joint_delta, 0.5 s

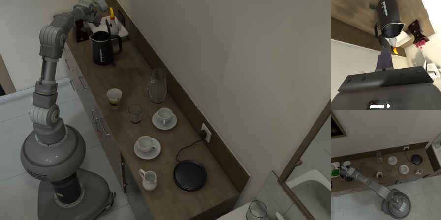R joints 0 28 3 77 2 40 -4, 696 31 382, 58 6 -81, -9 100 1, 0. Torso joints 78. Camera -773 -796 1530, 63 16 -76, 30 -95 6

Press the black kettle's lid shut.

R619663601417552275343500
